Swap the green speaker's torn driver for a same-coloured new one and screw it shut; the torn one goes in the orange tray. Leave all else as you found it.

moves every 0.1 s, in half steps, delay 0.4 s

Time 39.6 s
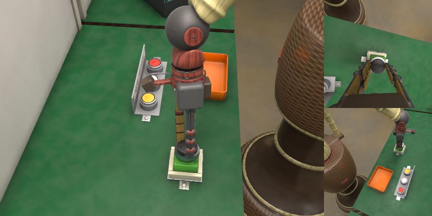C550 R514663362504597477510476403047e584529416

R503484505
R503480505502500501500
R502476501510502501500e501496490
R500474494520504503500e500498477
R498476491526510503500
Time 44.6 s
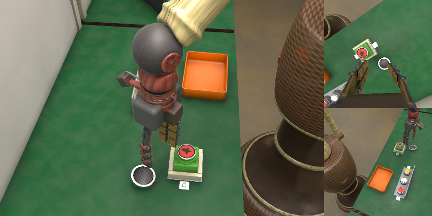C550 R499657355499600500439499421063e575534404

R508532502501532498500
R504524501501526498500
R504508501
hold
R504496501499500502500
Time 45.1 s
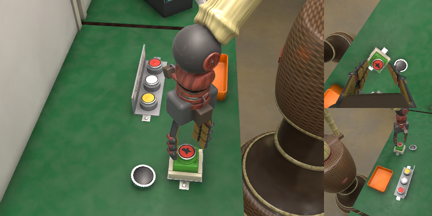C550 R514663359500600500415500448063e584530407

R502496501
hold
R502496501500500500476
hold
hold
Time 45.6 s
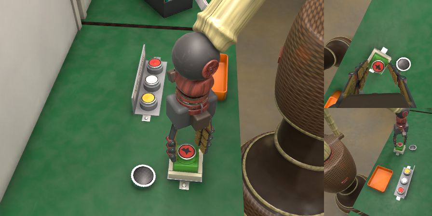C550 R514666360500600500411500455063e583531407

R501496502
hold
hold
hold
hold
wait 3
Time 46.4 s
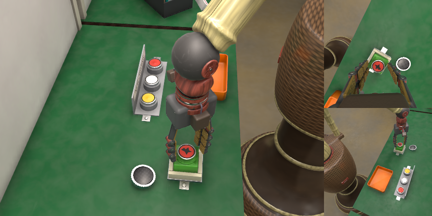C550 R514666360500600500411500455063e582531407

hold
R504494501500500500495
R504478501
R503460503500502500500
R506450516500510500500
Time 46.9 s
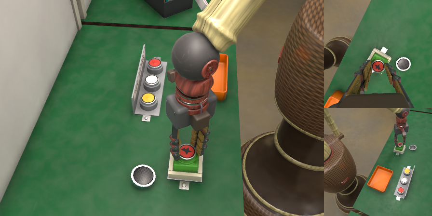C550 R514666360500600500411500455043e583531407

R511452536500520500500e516478525
R517466567500530500500e525478538
R523480591500536500500e527482547
R525490604501540498500
R525494606501540498500
